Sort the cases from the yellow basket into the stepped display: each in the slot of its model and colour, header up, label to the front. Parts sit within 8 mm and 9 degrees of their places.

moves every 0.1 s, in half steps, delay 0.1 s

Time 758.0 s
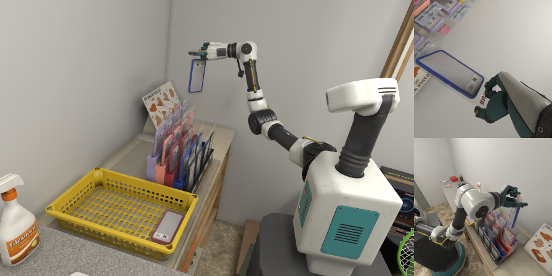C528 R503563576437518576424509435038t514522624i521542564m503608625r490538559l479538554e575611514

R520510501499482499500
R524516500499474496500
R528522499499468496500
R531528499500462497500
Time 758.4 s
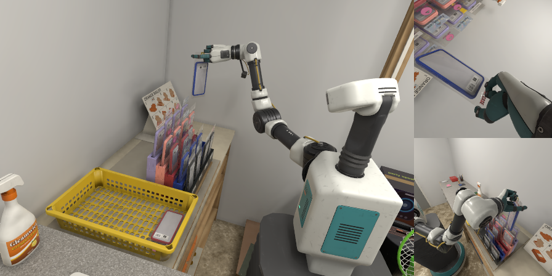C528 R506566576427520566435510425038t514522624i521542564m503608625r490538559l479538554e580610516

R533536498500460500500
R531544496500460500500
R530550492499460501500
R528554489499462501500
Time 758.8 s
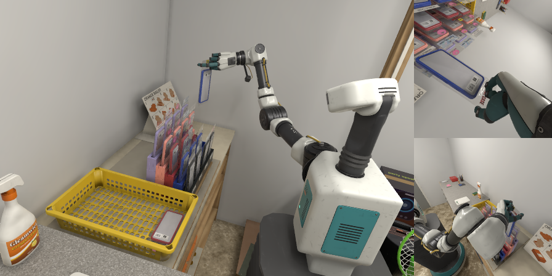C528 R511575576412520544457510410038t514522624i521542564m503608625r490538559l479538554e586607518

R525554486500464503500
R521548487501470501500
R515534487501478501500
R509522486500486500500
